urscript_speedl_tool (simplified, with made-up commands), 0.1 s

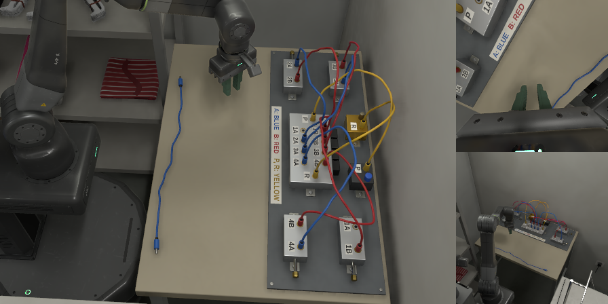R 10 1046 932, -3 100 2, -79 -1 -62, 21. Base. Camera 1948, 0 82 57, 100 0 0

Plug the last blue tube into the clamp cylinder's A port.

speedl(in_tool([-0.096, 0.061, 0.028, 0.08, -0.59, 0.41]), a=5)
rq_move(207)
set_base([0.000, 0.000, 0.00])
